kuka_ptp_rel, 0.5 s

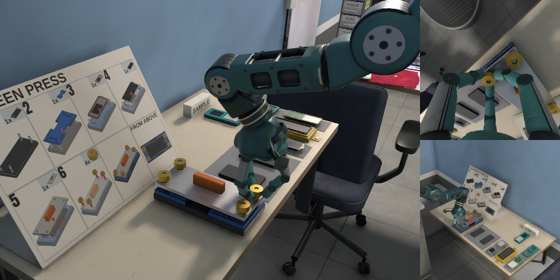R joints -20 41 33 -9 -113 -12, 487 127 901, 1 -1 -100, 85 52 1, 22, tips 0 -21 152, 14 8 151, -17 10 151. Torso joints 839. Base. Camera 81 675 1392, 61 -62 -49, -70 -71 3

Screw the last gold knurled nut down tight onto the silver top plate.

PTP_REL {A1 8.26, A2 -8.11, A3 15.60, A4 35.16, A5 5.36, A6 58.51}
GRIP(6.9)
